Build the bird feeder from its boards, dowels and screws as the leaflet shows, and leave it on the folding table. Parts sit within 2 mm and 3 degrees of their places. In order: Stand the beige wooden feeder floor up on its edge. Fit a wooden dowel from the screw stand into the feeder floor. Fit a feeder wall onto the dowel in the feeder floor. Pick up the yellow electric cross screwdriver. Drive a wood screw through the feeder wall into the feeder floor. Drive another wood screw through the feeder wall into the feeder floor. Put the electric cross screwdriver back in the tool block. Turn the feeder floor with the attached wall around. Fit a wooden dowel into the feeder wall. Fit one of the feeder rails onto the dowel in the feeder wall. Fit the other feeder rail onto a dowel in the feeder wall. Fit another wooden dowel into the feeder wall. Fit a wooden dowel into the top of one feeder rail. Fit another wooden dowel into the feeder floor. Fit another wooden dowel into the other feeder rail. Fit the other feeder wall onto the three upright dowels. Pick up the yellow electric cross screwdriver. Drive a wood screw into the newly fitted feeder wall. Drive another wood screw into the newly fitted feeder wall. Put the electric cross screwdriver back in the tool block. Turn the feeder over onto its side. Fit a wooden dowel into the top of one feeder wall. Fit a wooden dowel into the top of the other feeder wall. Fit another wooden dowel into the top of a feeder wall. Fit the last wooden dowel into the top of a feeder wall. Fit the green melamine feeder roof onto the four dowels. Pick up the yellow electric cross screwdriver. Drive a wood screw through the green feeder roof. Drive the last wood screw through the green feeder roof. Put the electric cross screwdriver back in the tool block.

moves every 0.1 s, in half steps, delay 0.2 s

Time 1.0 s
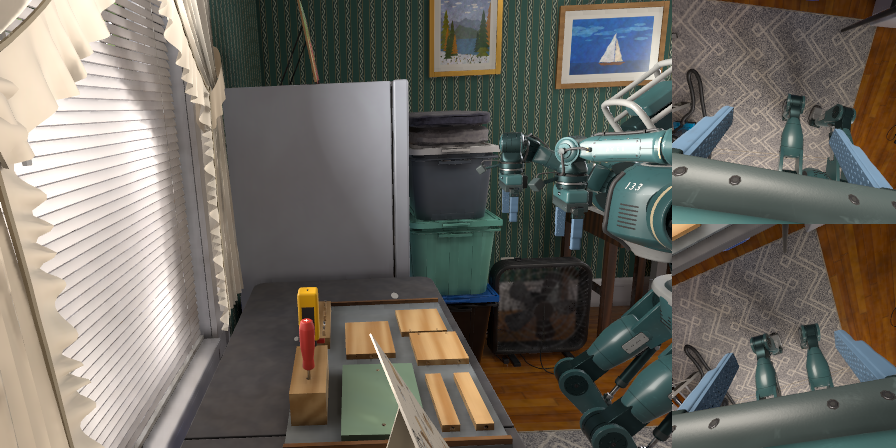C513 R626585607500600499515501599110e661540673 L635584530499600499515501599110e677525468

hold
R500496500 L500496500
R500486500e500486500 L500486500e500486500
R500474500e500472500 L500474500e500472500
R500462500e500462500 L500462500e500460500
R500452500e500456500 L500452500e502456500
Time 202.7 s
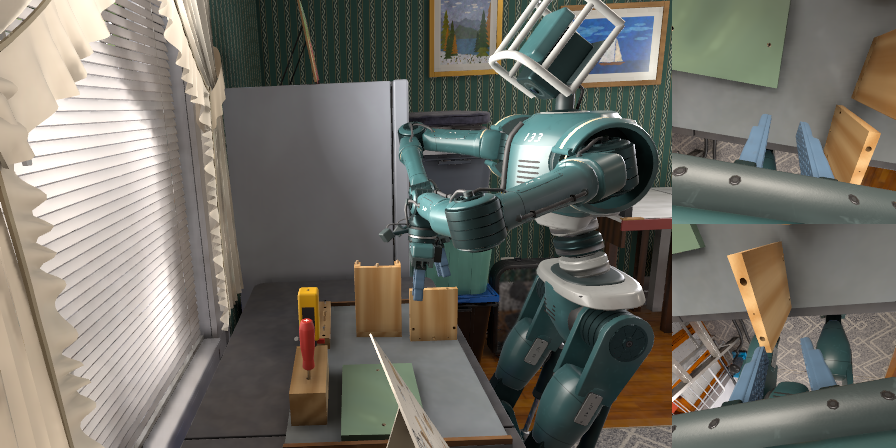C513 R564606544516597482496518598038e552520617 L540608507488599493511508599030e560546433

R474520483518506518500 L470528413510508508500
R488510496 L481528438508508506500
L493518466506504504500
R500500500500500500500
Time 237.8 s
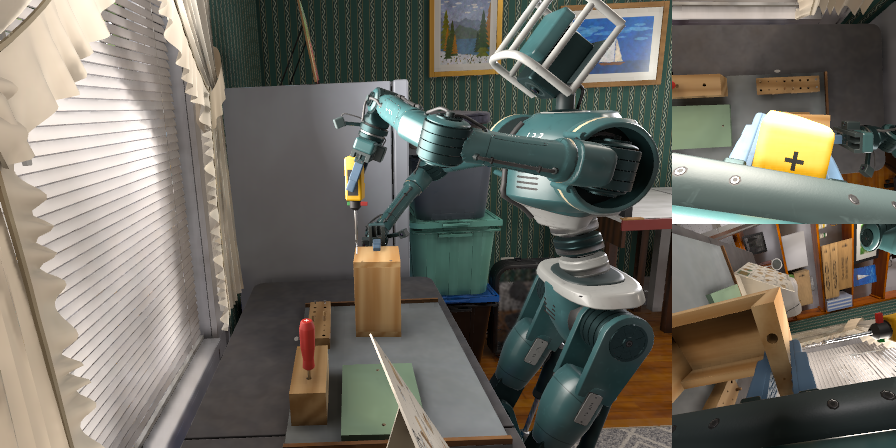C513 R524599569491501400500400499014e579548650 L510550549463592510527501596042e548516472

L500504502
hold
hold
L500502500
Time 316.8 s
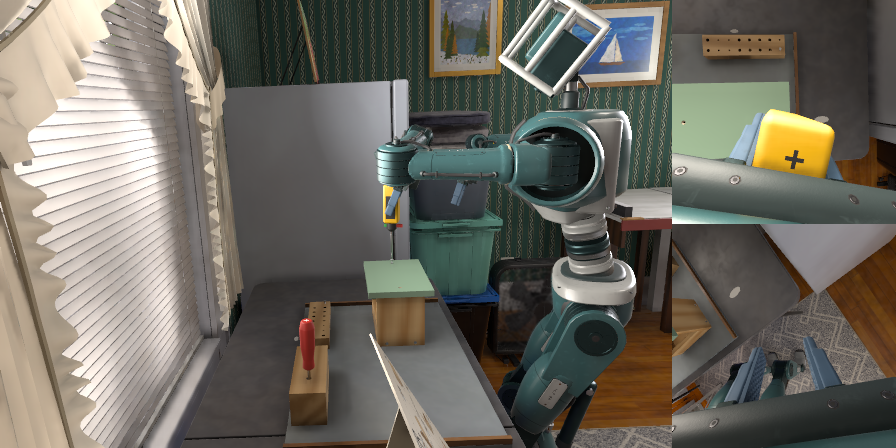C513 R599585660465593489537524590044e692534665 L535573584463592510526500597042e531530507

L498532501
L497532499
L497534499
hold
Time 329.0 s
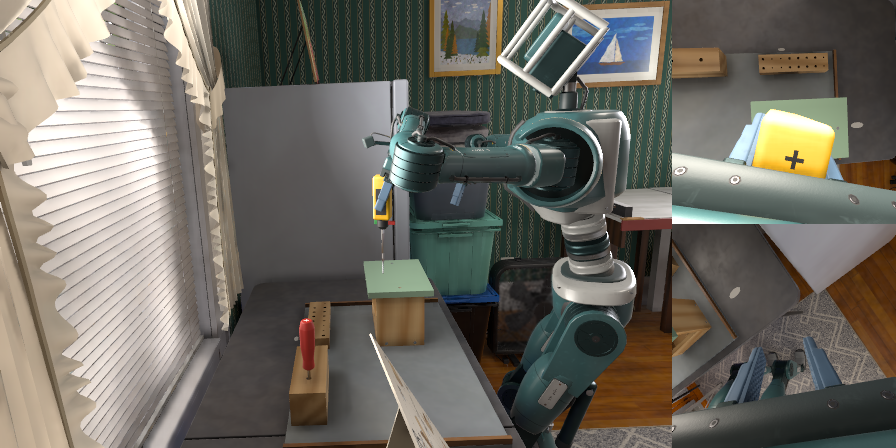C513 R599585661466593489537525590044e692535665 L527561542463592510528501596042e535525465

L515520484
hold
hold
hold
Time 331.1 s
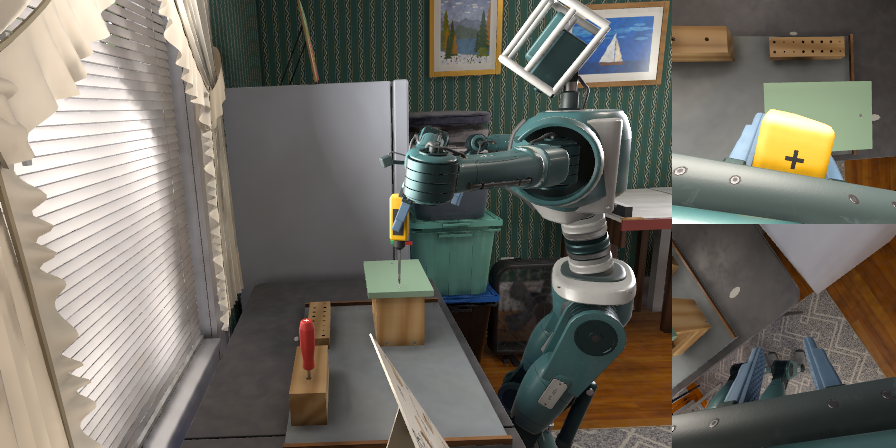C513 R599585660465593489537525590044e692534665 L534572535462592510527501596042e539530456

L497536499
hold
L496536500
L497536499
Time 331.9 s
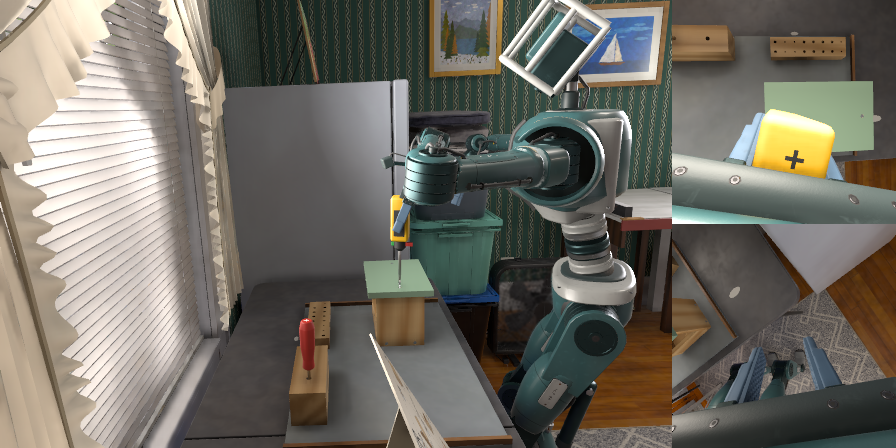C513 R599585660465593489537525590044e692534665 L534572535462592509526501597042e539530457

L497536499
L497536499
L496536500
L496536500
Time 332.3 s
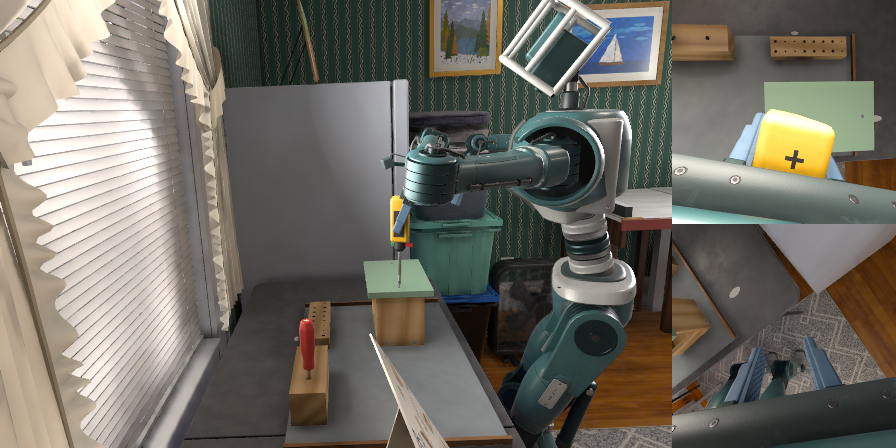C513 R599585661465593489537525590044e692534665 L535573535462592509526501597042e539530457

L496538500
hold
hold
L497538497
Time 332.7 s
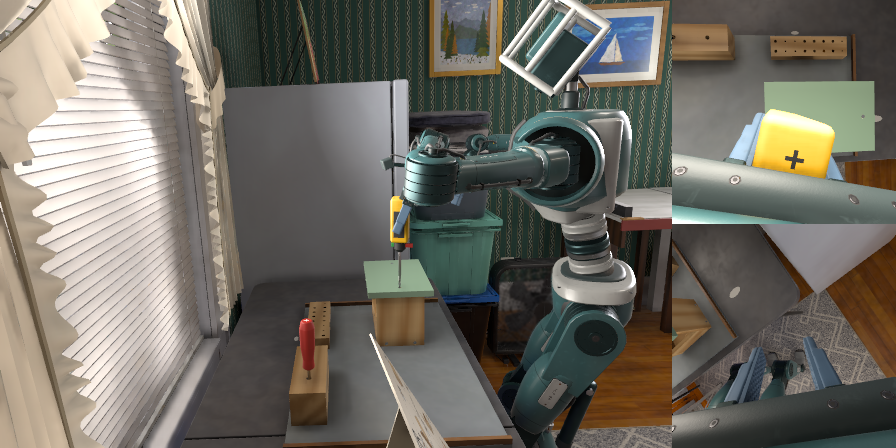C513 R599585661465593489537525590044e692534665 L534573535462592509526501597042e539531457

hold
L496538500
L496538500
hold
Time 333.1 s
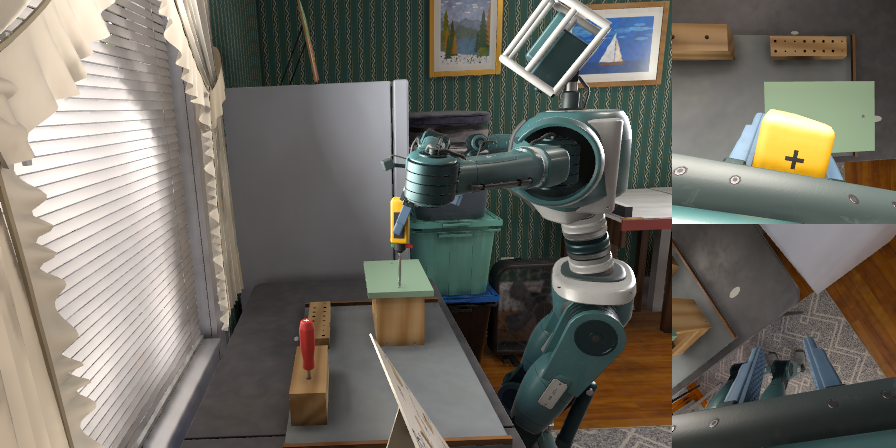C513 R599585660465593489537525590044e692534665 L534574535462592509525501597042e539531456

hold
L496538500
hold
L496538500
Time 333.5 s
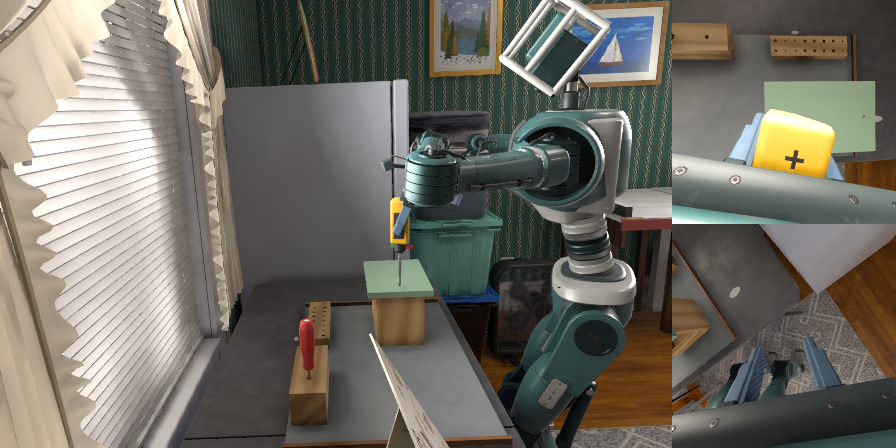C513 R599585661465593489537525590044e692534665 L534574535462592509525501597042e539531456

hold
L497538499
L497538499
hold
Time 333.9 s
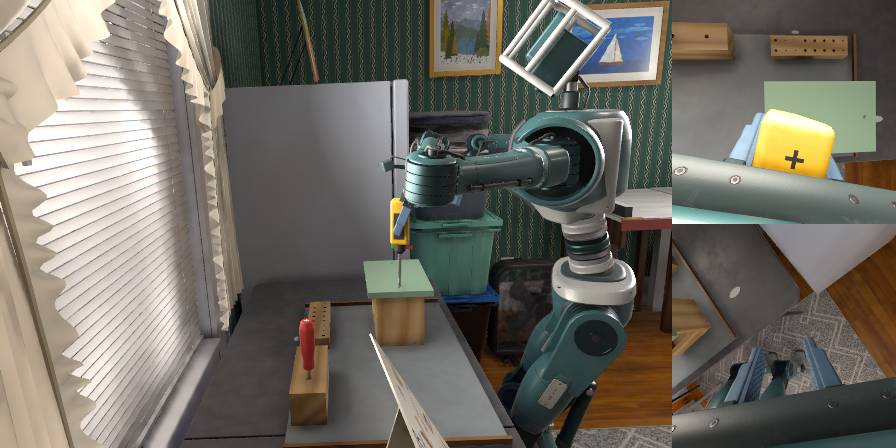C513 R599585661465593489537525590044e692534665 L534574535462592509525501597042e539531457

L496538500
L496538500
L496538500
L497540499
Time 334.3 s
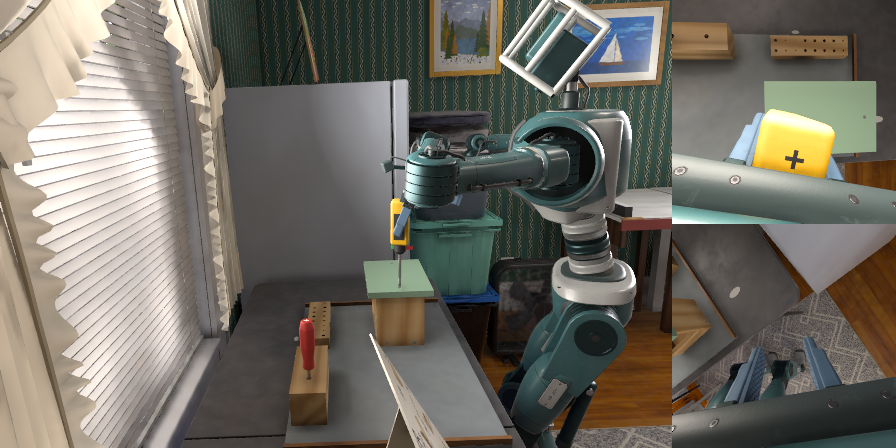C513 R599585661465593489537525590044e692534665 L534575535462592509525501597042e539531457

hold
hold
L496540500
hold
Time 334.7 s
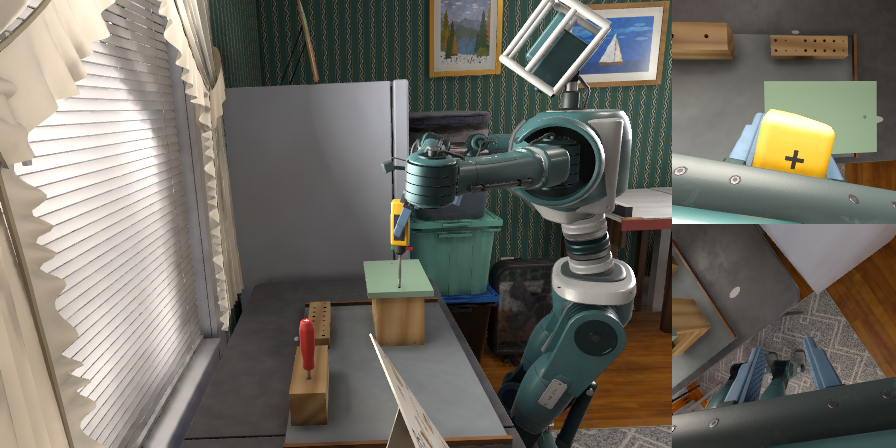C513 R599585661465593489537525590044e692534665 L535575535462592509525501597042e539531456

L496540500
hold
L496540500
hold
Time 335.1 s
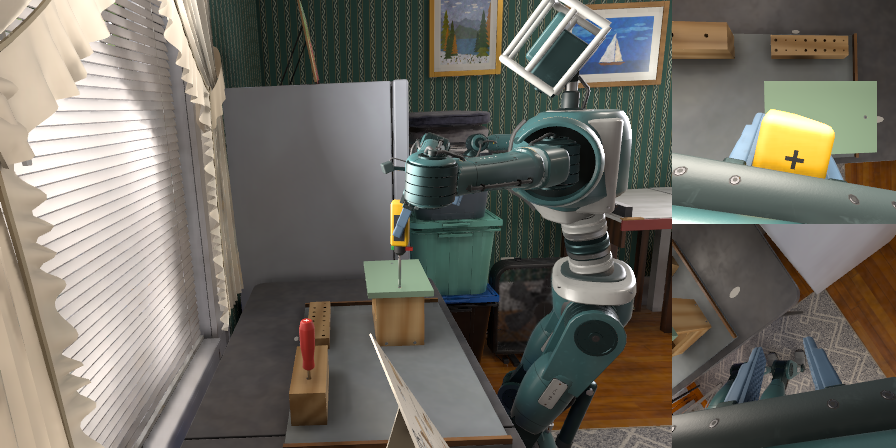C513 R599585661465593489537525590044e692534665 L534575535462592509525501597042e539532457

L497540499
hold
hold
hold
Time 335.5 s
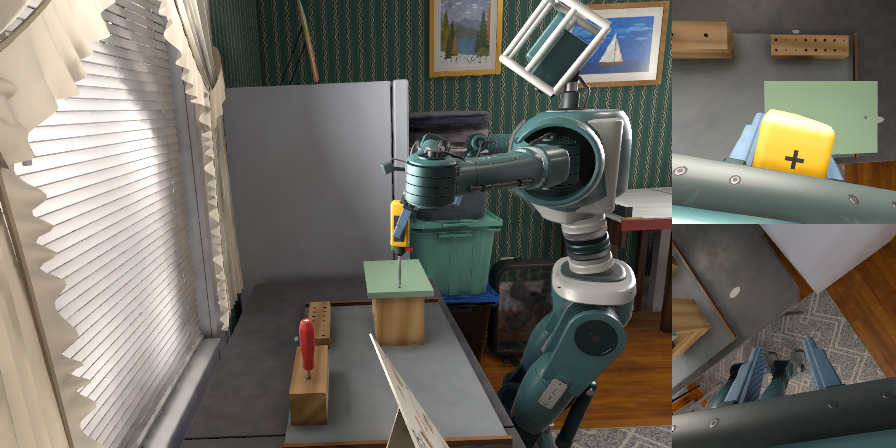C513 R599585661465593489537525590044e692534665 L535576535461592509525501597042e539532456

hold
hold
L497526499499506498500
L499514498499504498500
L499490498500502500500
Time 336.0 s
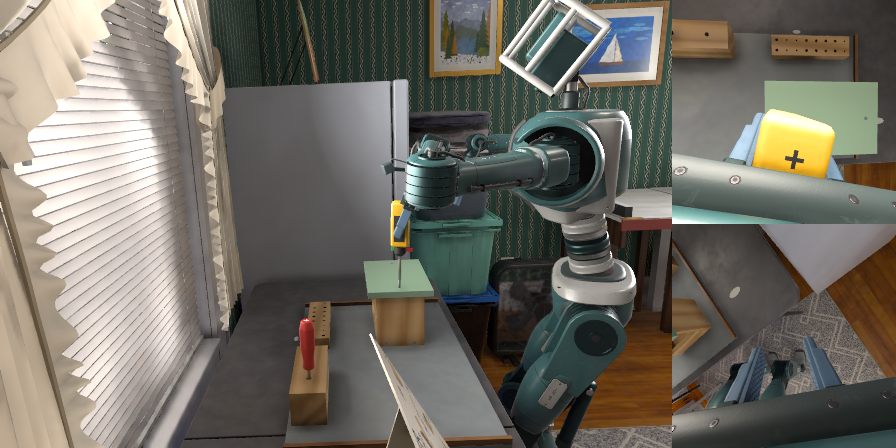C513 R599585661465593489537525590044e692534665 L534576535462592509524501597042e539532456

L494466492498500501500
L469454466498494501500
L441462439500490500500
L420480427500488500500
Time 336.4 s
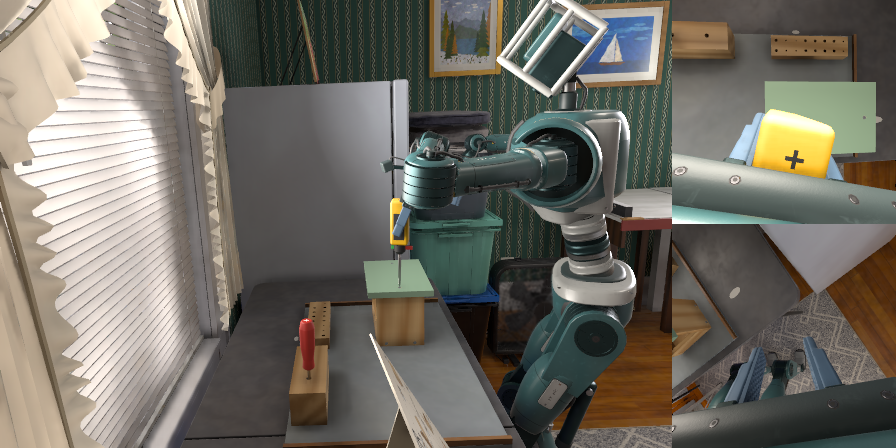C513 R598585661466593489537524590044e692535665 L534573534462592509524501597042e539531456

L412494428500490500500
L409504432500492500500
L406510435501492502500e532502465
L407516437501492502500e524500476
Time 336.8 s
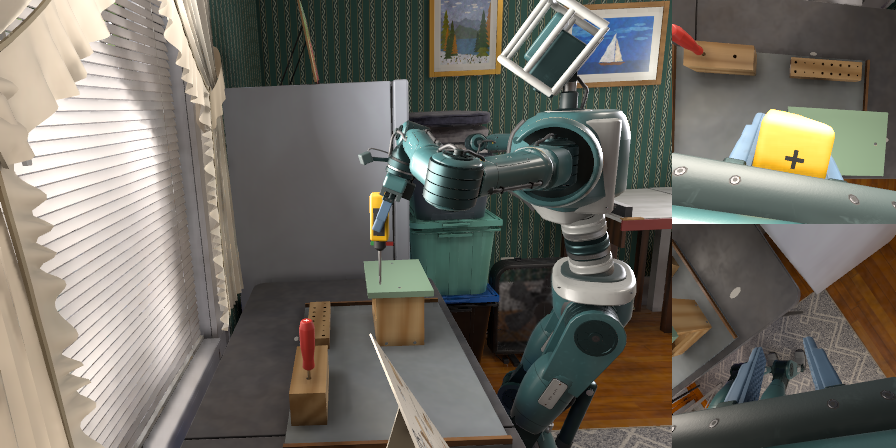C513 R599585660466593489537524590044e692534665 L516568519462592505516501599042e550530441

L408522439500492500500e511504486
L409526441500492500500e507506492
L411534442500492500500e501506497
L418546441498492501500
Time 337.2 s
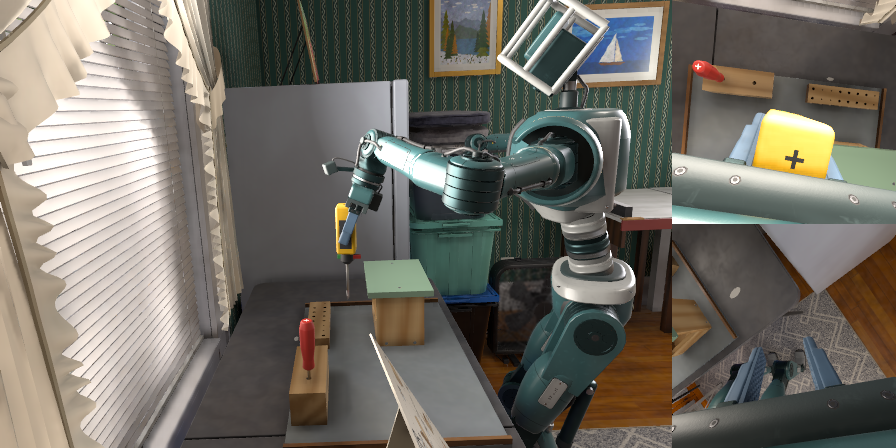C513 R599585660466593489537524590044e692534665 L499572507462592503511501599042e553531438

L430558444498490501500
L458568458500490500500
L485572472500492500500
L500554487
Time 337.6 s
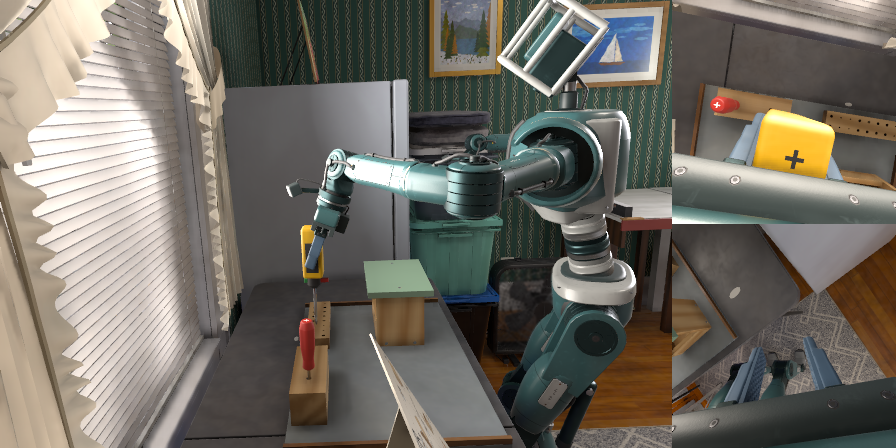C513 R599585660466593489537524590044e692534665 L482581494462593500505502600042e553533438

L503530497501498502500
L501510502
L501502502
hold
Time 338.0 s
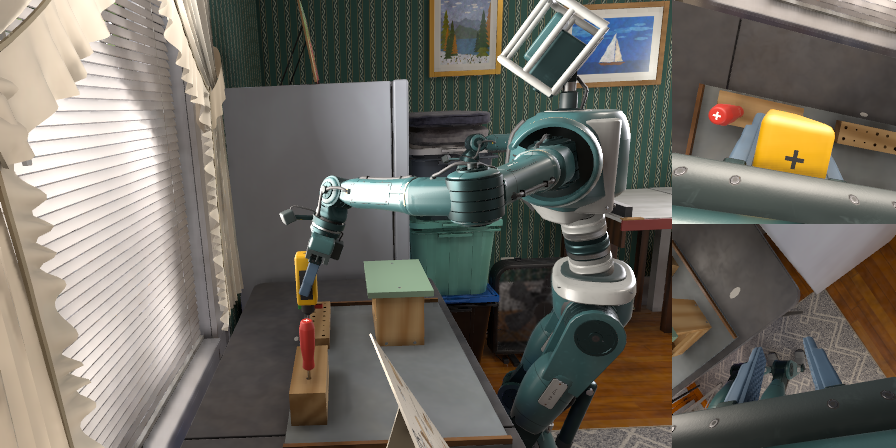C513 R599585660466593489537524590044e692534665 L480593490462593499502502600042e554535437

hold
hold
L501506502
L501514502
L501520502
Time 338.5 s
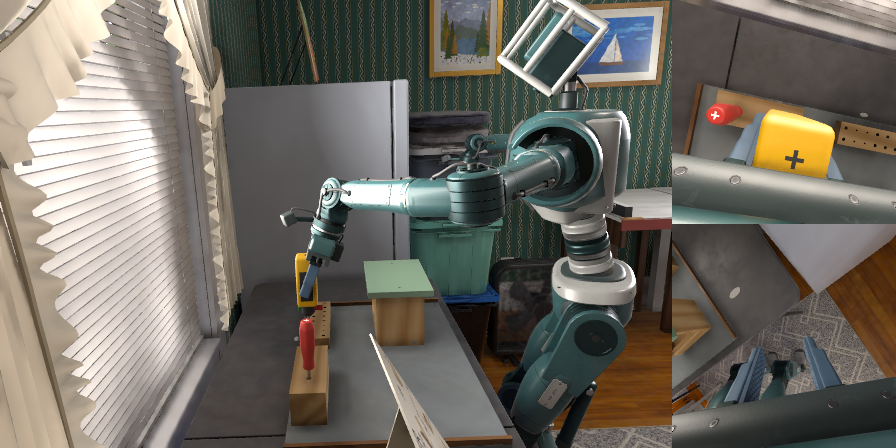C513 R599585661466593489537524590044e692534665 L480594491462593499502502600042e554535437

L501520502
L501522502
L500520500
L500516500
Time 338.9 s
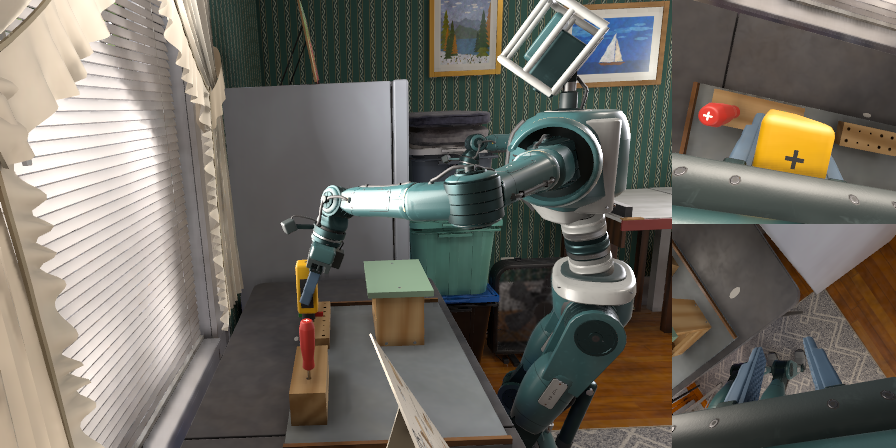C513 R599585661466593489537524590044e692534665 L480599491462593499502502600042e553536438

L500510500
L502504499
hold
hold
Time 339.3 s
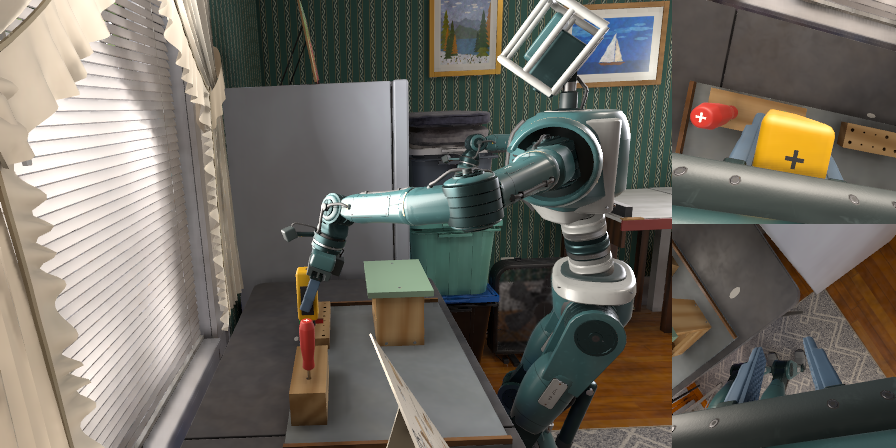C513 R599585661466593489537524590044e692534665 L480601491462593499502502600042e553537438

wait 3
L498496501
hold
hold
L500498500500500500500
hold
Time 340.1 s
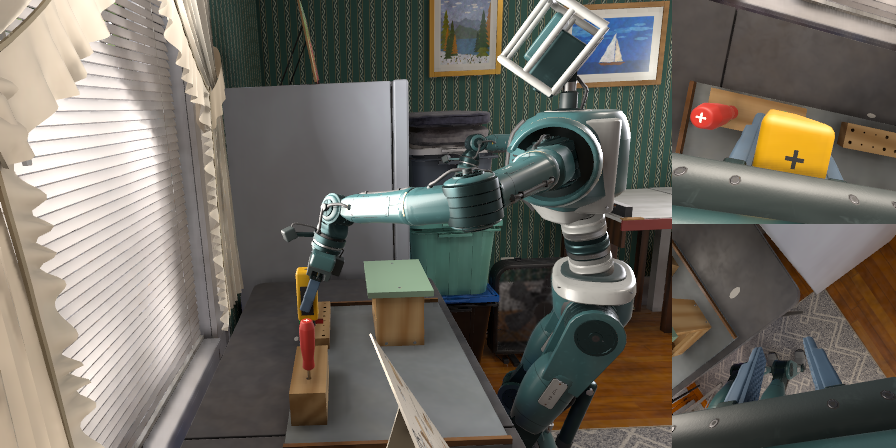C513 R599585661466593489537524590044e692534665 L480601491462593499502502600042e553537438

L500500500
L501512502
L500528500
L500542500
L500548500
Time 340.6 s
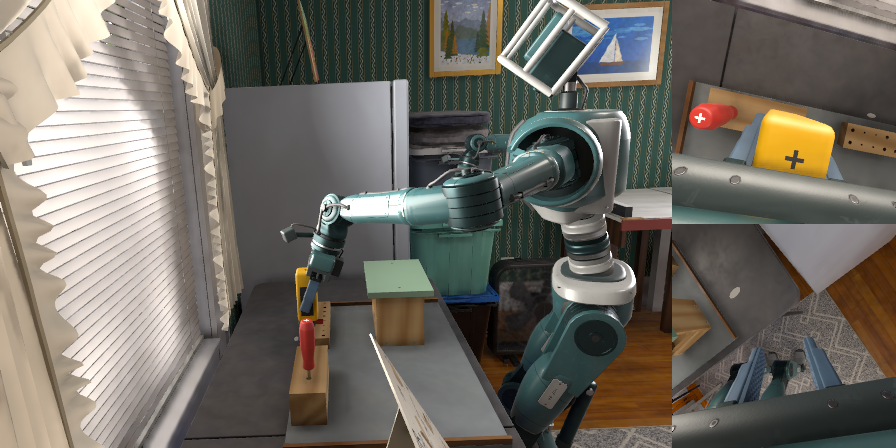C513 R599585661466593489537524590044e692534665 L480603491463593499502502600042e552538439

L500536500
L500522500500500500524
hold
hold
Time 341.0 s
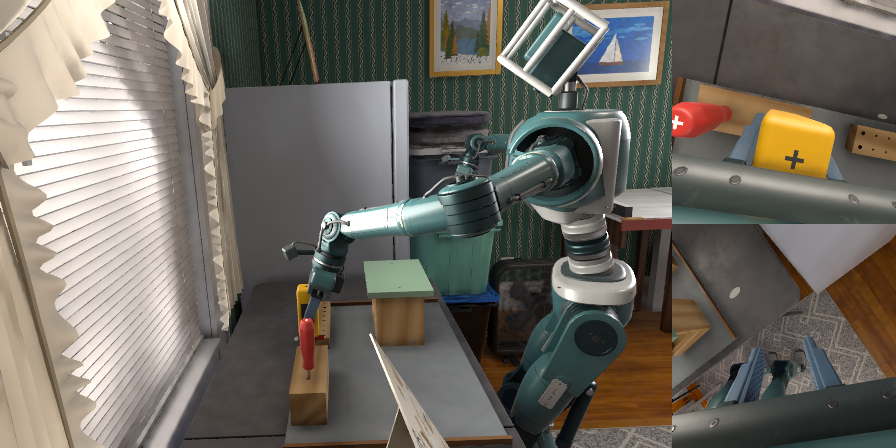C513 R599585661466593489537524590044e692534665 L480612491463593499502502600042e552540440

L502502499
hold
hold
L502498499
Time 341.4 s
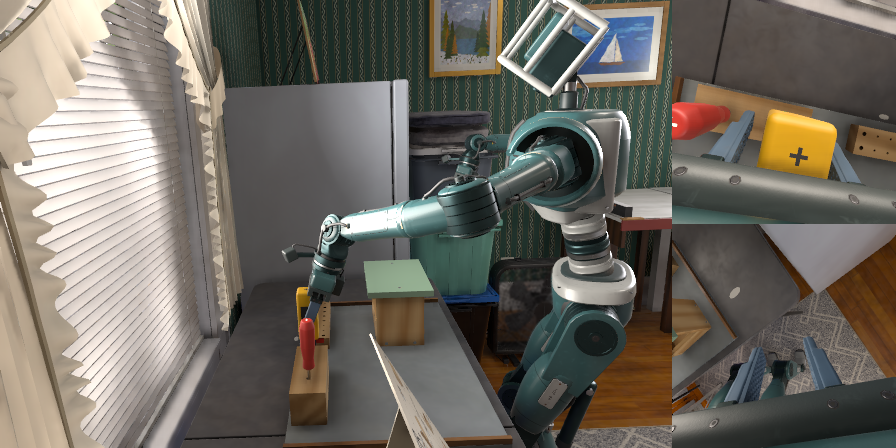C513 R599585661466593489537524590044e692534665 L480612491463593499502502600066e552540440

L507484501
L513464500
L522442501
L529426500e519472478
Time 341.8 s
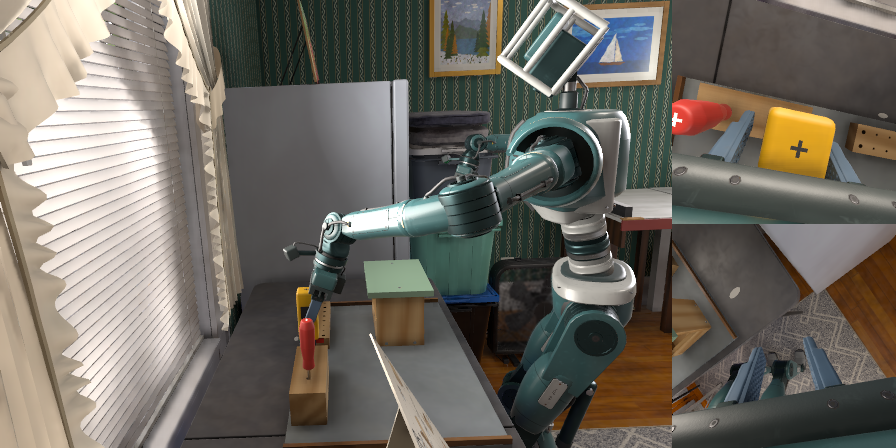C513 R599585661466593489537524590044e692534665 L481609491463593499502502600066e553539439

L533418500
L537416498
L548426493
L557440489
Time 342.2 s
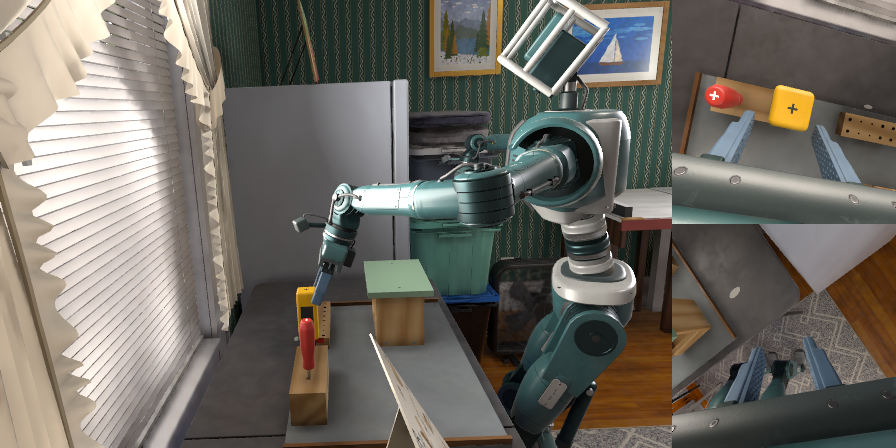C513 R599585661466593489537524590044e692534665 L488592491462593499501502600066e557534434

L552458489
L540472491
L522488494
hold
